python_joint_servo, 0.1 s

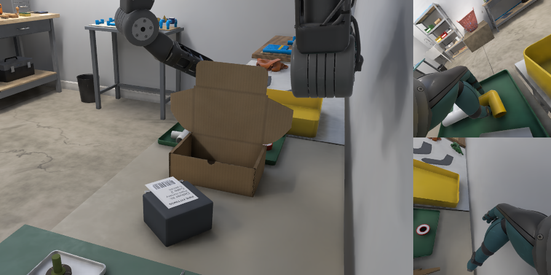R joints 3 8 -36 116 -7 -88 33, 422 -42 1106, -13 1 -99, 99 7 -13, 96, tips 15 -12 123, 21 106 124, 4 106 125, -13 107 122. L joints -8 11 -3 72 -15 -92 141, 261 402 826, 0 1 -100, 71 -70 -1, 21, tips 15 -19 124, 16 -66 125, 6 -44 74, -10 -40 66. Torso joints 649. Base. Camera -412 -654 1330, 53 75 -40, 82 -57 4
right.servo_j([0.059, 0.135, -0.624, 2.018, -0.117, -1.544, 0.572])
right.gripper.move(0.096)
right.move_thumb(0.015, -0.012, 0.123)
right.move_index(0.021, 0.106, 0.124)
right.move_middle(0.004, 0.106, 0.125)
right.move_ring(-0.013, 0.107, 0.122)
left.servo_j([-0.145, 0.186, -0.051, 1.263, -0.255, -1.606, 2.459])
left.gripper.move(0.021)
left.move_thumb(0.015, -0.019, 0.124)
left.move_index(0.016, -0.066, 0.125)
left.move_middle(0.006, -0.044, 0.074)
left.move_ring(-0.010, -0.040, 0.066)
torso.move(0.649)
base.move(0.000, 0.000, 0.000)

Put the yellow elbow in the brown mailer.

left.gripper.move(0.020)
left.move_thumb(0.015, -0.018, 0.124)
left.move_index(0.016, -0.062, 0.125)
left.move_middle(0.006, -0.044, 0.075)
